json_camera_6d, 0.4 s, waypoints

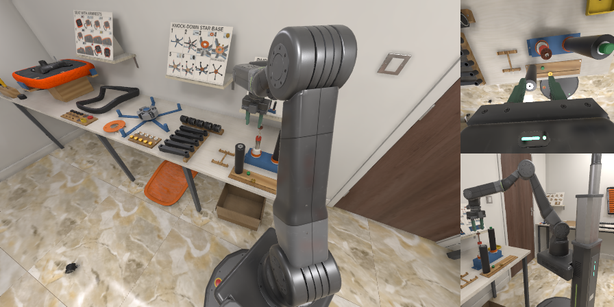R 108 -141 755, 0 70 72, 91 30 -30, 46. Base. Camera 744, 0 -70 -72
{"arm": {"position": [0.108, -0.141, 0.755], "rotation": [0.425, -0.647, 0.633, 0.905, 0.305, -0.296], "gripper": 0.046}, "base": [0.000, 0.000, 0.000]}

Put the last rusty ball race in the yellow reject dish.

{"arm": {"position": [0.151, -0.170, 0.774], "rotation": [0.424, -0.648, 0.633, 0.905, 0.303, -0.297], "gripper": 0.046}, "base": [0.000, 0.000, 0.000]}
